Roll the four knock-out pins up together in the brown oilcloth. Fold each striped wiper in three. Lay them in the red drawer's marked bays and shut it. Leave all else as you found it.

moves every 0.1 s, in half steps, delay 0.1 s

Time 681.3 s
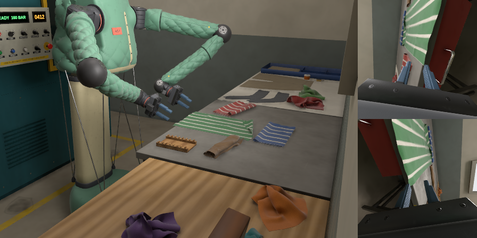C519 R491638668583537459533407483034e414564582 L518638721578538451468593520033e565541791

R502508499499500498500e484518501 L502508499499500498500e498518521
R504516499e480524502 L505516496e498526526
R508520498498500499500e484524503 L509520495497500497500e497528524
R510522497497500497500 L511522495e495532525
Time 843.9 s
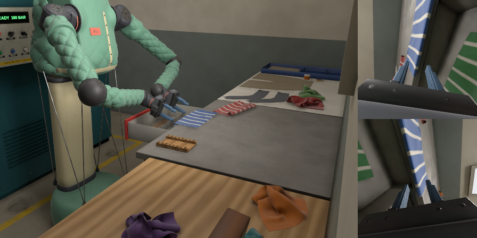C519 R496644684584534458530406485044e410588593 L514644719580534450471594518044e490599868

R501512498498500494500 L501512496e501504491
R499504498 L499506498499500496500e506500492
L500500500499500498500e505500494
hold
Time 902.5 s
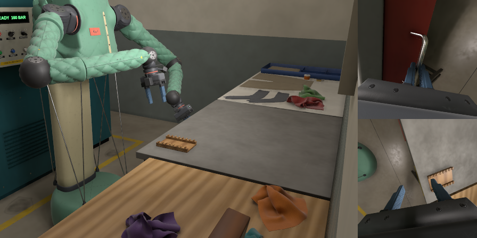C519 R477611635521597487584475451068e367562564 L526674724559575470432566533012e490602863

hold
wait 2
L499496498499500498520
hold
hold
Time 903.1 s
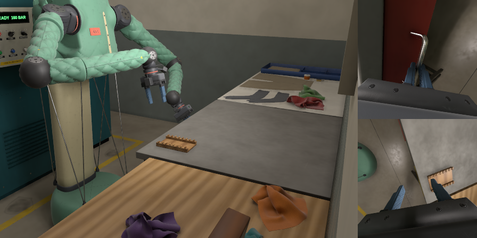C519 R477611635521597487584475451068e367562564 L526674724559575470433566533018e490602863

hold
L496498501
hold
hold
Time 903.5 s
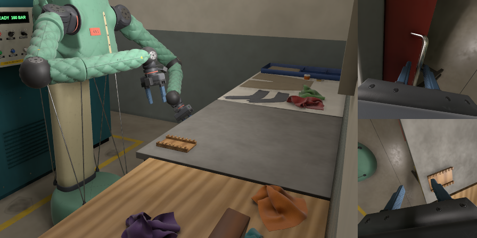C519 R477611635521597487584475451068e367562564 L526674724559575469433567533032e490602863

hold
hold
L494492502
L489486505
L484478509
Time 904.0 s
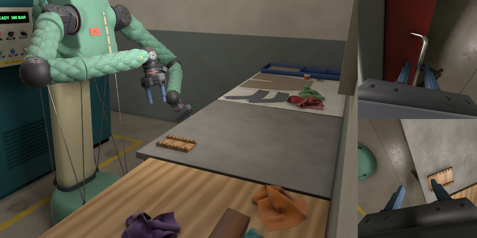C519 R477611635521597487584475451068e367562564 L525673724559575469433567533032e490602864

L480474510
L478470509
L478470511500500500503
L476466511
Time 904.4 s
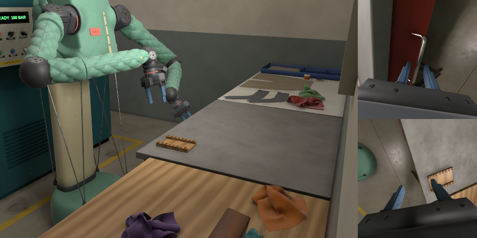C519 R477611635521597487584475451068e367562564 L521668726559575469433567533032e490600866

L476462511500500500509
L474450512
L475442514500500500507
L475438514
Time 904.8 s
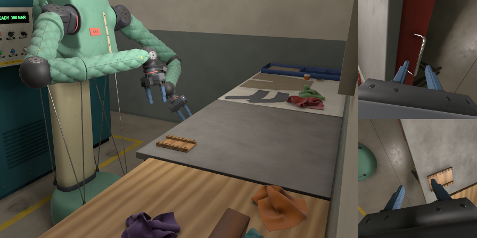C519 R477611635521597487584475451068e367562564 L516660729559575469433567533049e490597869

L476438511500500500509
L474438512
L473436513500500500508e512478507
L471436513e512478507
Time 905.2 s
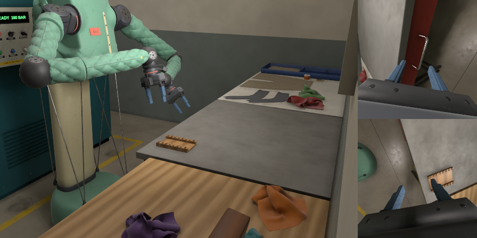C519 R477611635521597487584475451068e367562564 L511646732559575469433566533066e491592873

L473438513500500500504e510480505
L480450510
L485464507
hold
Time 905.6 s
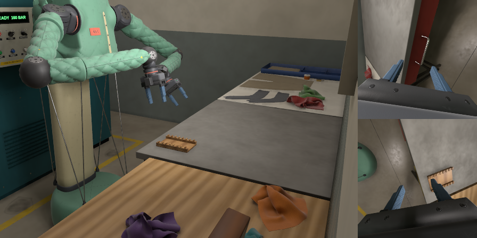C519 R477611635521597487584475451068e367562564 L507636734559575469433566533070e492588875

L496492499
hold
hold
hold
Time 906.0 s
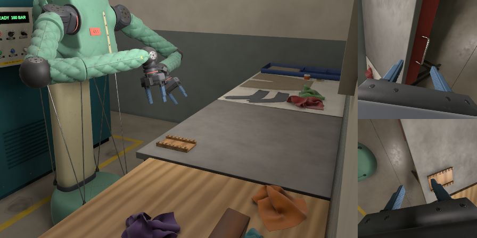C519 R477611635521597487584475451068e367562564 L506635734559575469433566533070e492588875

hold
hold
L498498501
hold
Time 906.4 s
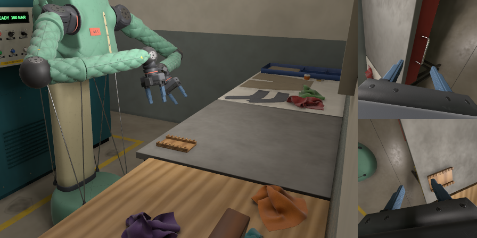C519 R477611635521597487584475451068e367562564 L506635734559575469433566533070e492588875

hold
hold
hold
hold
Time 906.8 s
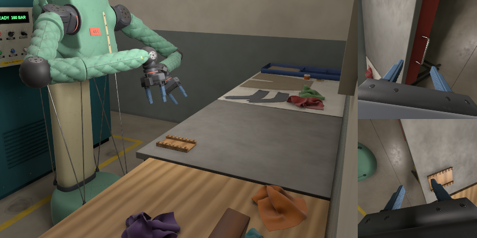C519 R477611635521597487584475451068e367562564 L506635734559575469433566533070e492588875

done
